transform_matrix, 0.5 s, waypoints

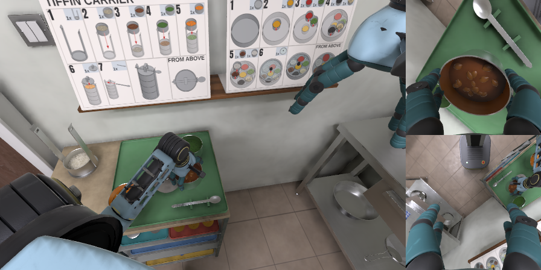R 410 -27 1307, 0 0 -100, 0 100 0, 112, tips 19 -66 131, 19 66 131, -19 66 131, -19 -66 131. L 414 289 875, 26 4 -97, -96 9 -25, 106, tips 19 60 131, 19 -61 131, -19 -62 131, -19 61 131. Base. Head 31 47. Camera 121 43 1487, 58 36 -73, 52 -85 0
right matrix: -1.000 -0.001 -0.003 0.410 0.000 1.000 -0.001 -0.027 0.003 -0.001 -1.000 1.307; gripper: 0.112; thumb: 0.019 -0.066 0.131; index: 0.019 0.066 0.131; middle: -0.019 0.066 0.131; ring: -0.019 -0.066 0.131
left matrix: -0.076 -0.963 0.257 0.414 -0.995 0.089 0.041 0.289 -0.062 -0.253 -0.966 0.875; gripper: 0.106; thumb: 0.019 0.060 0.131; index: 0.019 -0.061 0.131; middle: -0.019 -0.062 0.131; ring: -0.019 0.061 0.131
base: 0.000 0.000 0.000
head: 0.548 0.818

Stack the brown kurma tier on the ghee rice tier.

right matrix: -1.000 0.000 -0.001 0.410 0.000 1.000 -0.001 -0.027 0.001 -0.001 -1.000 1.306
left matrix: 0.103 -0.966 0.237 0.289 -0.992 -0.084 0.089 0.460 -0.066 -0.244 -0.968 0.901; gripper: 0.091; thumb: 0.018 0.040 0.134; index: 0.019 -0.032 0.135; middle: -0.019 -0.031 0.135; ring: -0.019 0.032 0.135
